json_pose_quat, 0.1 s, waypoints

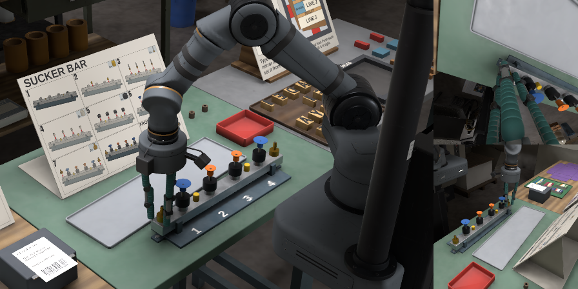R 442 173 64, 0 0 -100, 93 -36 0, 34. Camera -469 1064 1046, 55 -64 -53, -74 -67 5
{"arm": {"position": [0.442, 0.173, 0.064], "rotation": [0.001, -0.823, -0.568, 0.002], "gripper": 0.034}}

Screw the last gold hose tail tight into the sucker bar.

{"arm": {"position": [0.441, 0.174, 0.063], "rotation": [0.000, -0.739, -0.674, 0.002]}}
